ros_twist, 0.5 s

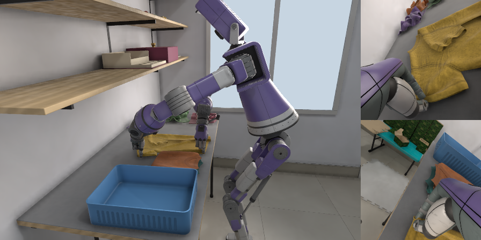R 231 87 15, 0 1 -100, 6 100 1, 0, tips 16 40 123, 18 55 124, 6 45 63, -10 43 56. L 552 174 15, 1 -1 -100, -49 87 -2, 0, tips 16 -40 123, 17 -55 124, 7 -45 63, -10 -43 56. Base. Camera 112 1211 569, 20 -93 -32, -98 -20 -3

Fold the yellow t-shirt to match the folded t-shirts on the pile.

right_twist: {linear: {x: 0.000, y: -0.001, z: 0.014}, angular: {x: 0.08, y: -0.01, z: 0.00}}
right_gripper: {position: 0.000}
right_thumb: {thumb_x: 0.000, thumb_y: 0.000, thumb_z: 0.000}
right_index: {index_x: 0.000, index_y: 0.000, index_z: 0.000}
right_middle: {middle_x: 0.000, middle_y: 0.000, middle_z: 0.000}
right_ring: {ring_x: 0.000, ring_y: 0.000, ring_z: 0.000}
left_twist: {linear: {x: 0.000, y: -0.007, z: 0.044}, angular: {x: 0.04, y: 0.02, z: -0.01}}
left_gripper: {position: 0.000}
left_thumb: {thumb_x: 0.000, thumb_y: -0.002, thumb_z: -0.001}
left_index: {index_x: 0.000, index_y: 0.002, index_z: 0.001}
left_middle: {middle_x: 0.000, middle_y: 0.000, middle_z: 0.000}
left_ring: {ring_x: 0.000, ring_y: 0.000, ring_z: 0.000}
cmd_vel: {linear: {x: 0.000, y: 0.000}, angular: {z: 0.000}}
